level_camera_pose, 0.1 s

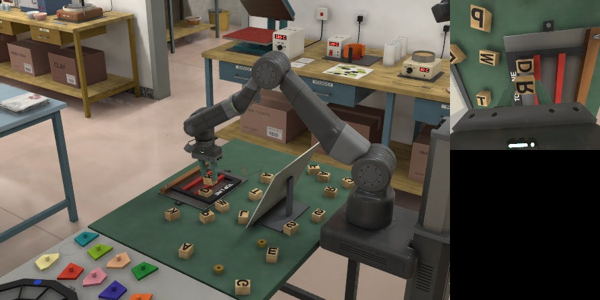R -79 944 1738, 8 99 -6, -81 10 58, 41. Base. Camera 1024, -1 43 90, 100 2 0
R480736684508599494419510558041 B500500500

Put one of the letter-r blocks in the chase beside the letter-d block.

R481737685508600494419510558030
